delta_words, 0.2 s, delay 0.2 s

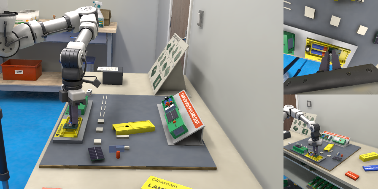R -220 463 1001, 0 100 0, 54 0 -84, 9. Base. Camera 1346, 2 33 94, 100 -5 0

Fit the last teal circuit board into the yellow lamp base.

R down 4 ccw 1 close 2
